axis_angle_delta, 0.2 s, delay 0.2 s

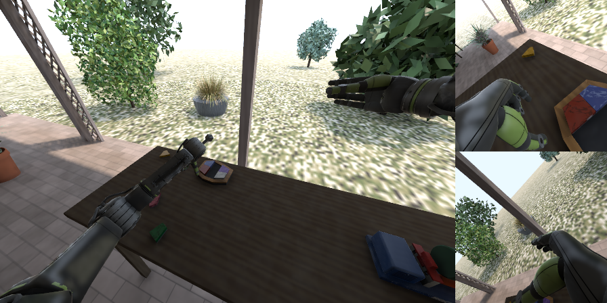R 534 -199 480, 40 90 -15, 91 -42 -8, 96, tips 15 -12 123, 21 106 124, 4 106 125, -13 107 122, -28 104 102. L 630 254 71, 14 -7 -99, -46 -89 0, 44, tips 15 -6 124, 15 -87 125, 7 -43 74, -10 -40 66, -21 -39 60. Base. Camera 109 10 567, 81 10 -58, 12 -99 0

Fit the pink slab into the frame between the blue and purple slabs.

right position: 0.0 0.0 0.0; rotation: -0.40 -0.79 -0.47 0.1
left position: -5.8 4.8 0.0; rotation: 0.39 0.60 -0.70 16.8; gripper: 4.3; thumb: 0.0 -0.1 0.0; index: 0.0 0.0 0.0; middle: 0.0 0.0 0.0; ring: 0.0 0.0 0.0; little: 0.1 0.0 0.0
base: 0.0 0.0 0.0
